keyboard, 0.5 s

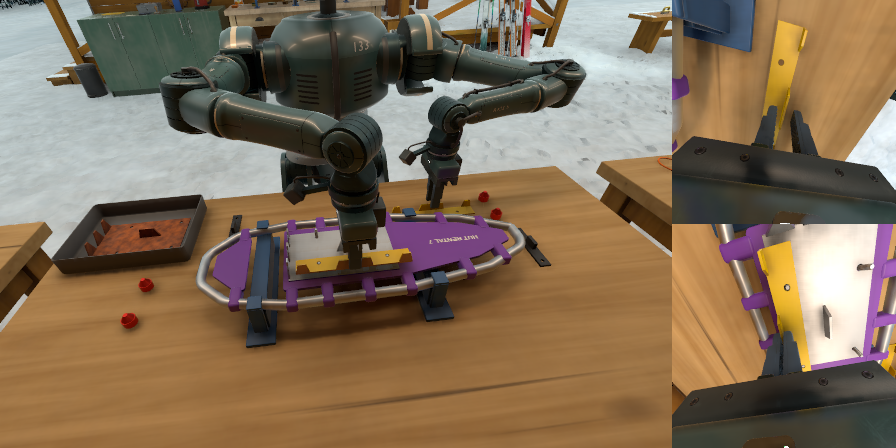R 14 391 378, 1 100 0, -11 0 99, 2. L 214 467 645, 0 100 0, -10 0 99, 20. Base. Camera 501, -3 64 77, 100 4 0

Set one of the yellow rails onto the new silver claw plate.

R> f11 x2 L> a1 f11
